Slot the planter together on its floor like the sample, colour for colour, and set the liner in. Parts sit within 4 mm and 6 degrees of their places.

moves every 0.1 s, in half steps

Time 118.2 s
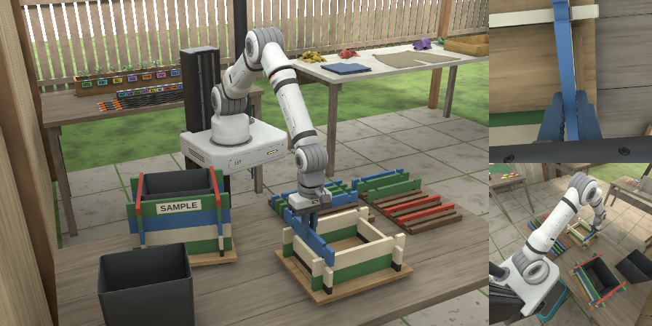C524 R542682528500600500408500461011e516561593

R499520502
R499516502
R500510500
R500506500
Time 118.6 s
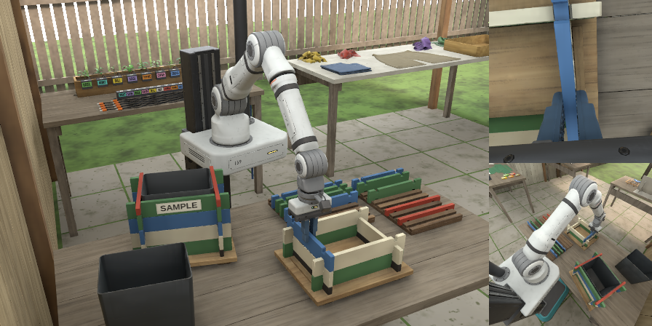C524 R542685528500600500408500461011e516563591

hold
hold
R500504500500502500513
hold
hold
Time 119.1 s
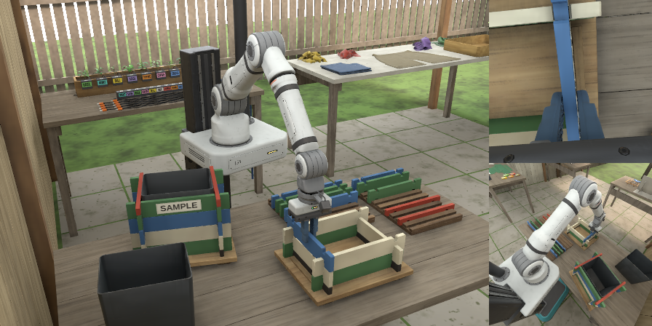C524 R542686528500600500408500462018e516563591

hold
hold
hold
R500492500
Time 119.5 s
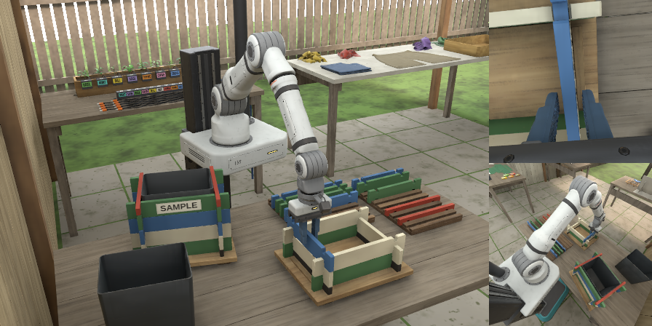C524 R542686528500600500407500462024e516564591

R500482500
R501464502500498500500
R502442507
R510434517500494500500
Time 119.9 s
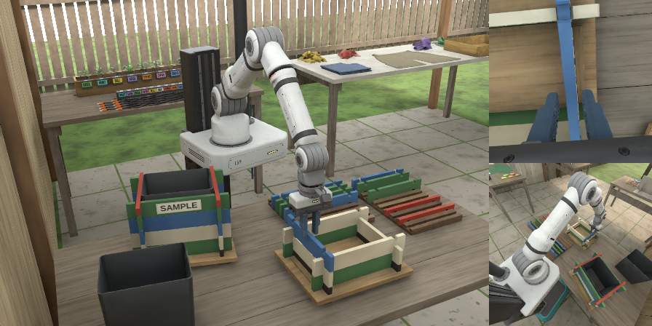C524 R542679528500600500408500461024e516559594

R521442535500488500500
R536460556500482500500
R549480575500476500500
R558494588500472500500
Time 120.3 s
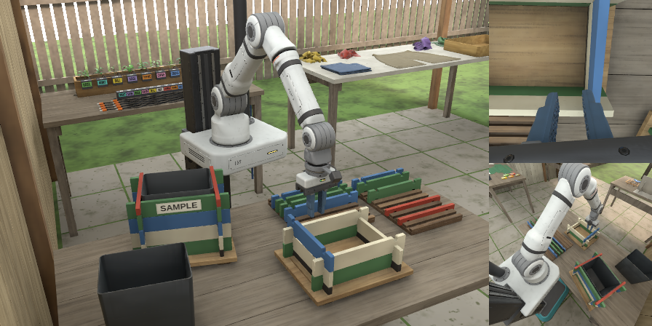C524 R549670539500600499413500450024e517551603

R561502592500468500500
R560504594502468501500
R558504594502470501500
R561504592501470498500
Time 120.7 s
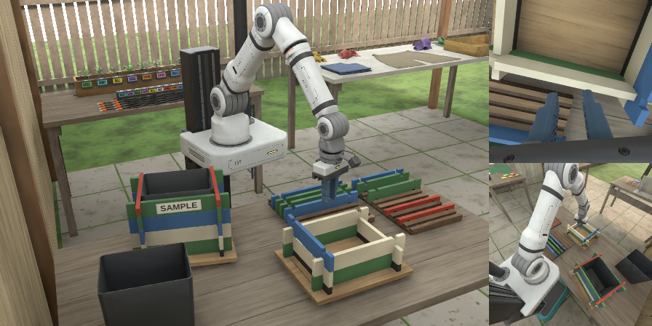C524 R562670559500600499427499432024e524546613

R561502592501468498500
R560504594500468500500
R560504594502470501500
R561504592502470501500
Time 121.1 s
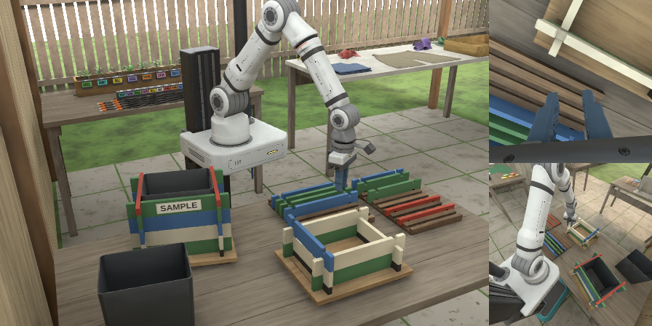C524 R574671577500600499443499418024e531543623

R559504592500468500500
R561506592501468498500
R560508594502470499500
R561510592502470501500
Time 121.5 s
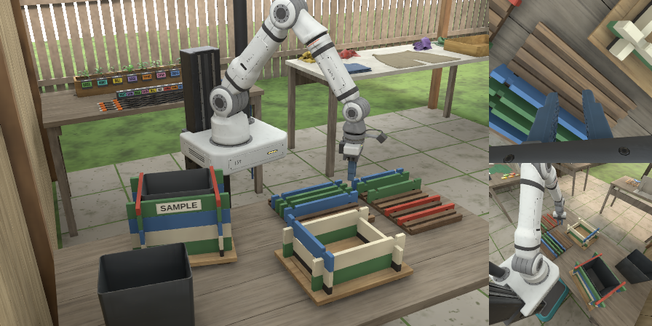C524 R588672600500600500465500406024e538543633

R561510592500470500500
R561510592501470498500
R558510594501468498500
R559510592500468500500
